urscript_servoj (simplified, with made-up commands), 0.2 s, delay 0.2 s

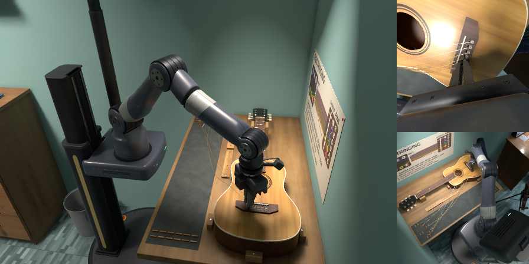R joints 29 53 56 1 71 -64, 568 -280 114, 0 1 -100, 57 -82 -1, 6. Torso joints 527. Base. Camera 569 -975 816, -18 82 -54, 98 19 -4
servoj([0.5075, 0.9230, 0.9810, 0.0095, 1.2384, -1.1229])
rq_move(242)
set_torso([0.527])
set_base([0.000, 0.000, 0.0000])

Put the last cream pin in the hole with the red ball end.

servoj([0.5070, 0.9221, 0.9821, 0.0093, 1.2379, -1.1225])
rq_move(207)
set_base([0.000, 0.000, 0.0001])
